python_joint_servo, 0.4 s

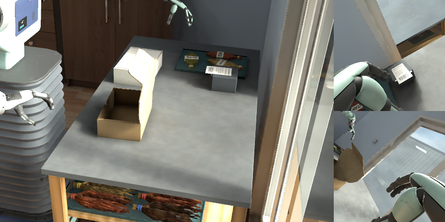R joints -15 60 42 95 149 -82 -39, 371 -504 291, 44 37 -82, 62 53 57, 55, tips 12 5 105, 18 73 105, 3 73 105. L joints 49 70 -29 77 101 -69 40, 605 406 261, 3 -32 -95, -100 -9 0, 80, tips 12 7 104, 18 -85 106, 3 -86 105. Torso joints 254. Base. Camera 910 -1529 982, -15 84 -51, 98 20 4
right.servo_j([-0.270, 1.051, 0.730, 1.652, 2.604, -1.436, -0.676])
right.gripper.move(0.055)
right.move_thumb(0.012, 0.005, 0.105)
right.move_index(0.018, 0.073, 0.105)
right.move_middle(0.003, 0.073, 0.105)
left.servo_j([0.861, 1.227, -0.498, 1.336, 1.765, -1.210, 0.704])
left.gripper.move(0.080)
left.move_thumb(0.012, 0.007, 0.104)
left.move_index(0.018, -0.085, 0.106)
left.move_middle(0.003, -0.086, 0.105)
torso.move(0.254)
base.move(0.000, 0.000, 0.000)

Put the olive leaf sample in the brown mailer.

right.servo_j([-0.271, 1.049, 0.731, 1.647, 2.608, -1.440, -0.679])
left.servo_j([0.860, 1.230, -0.498, 1.344, 1.763, -1.209, 0.711])
left.move_thumb(0.012, 0.006, 0.105)
left.move_index(0.018, -0.086, 0.105)
base.move(0.020, 0.115, 0.001)
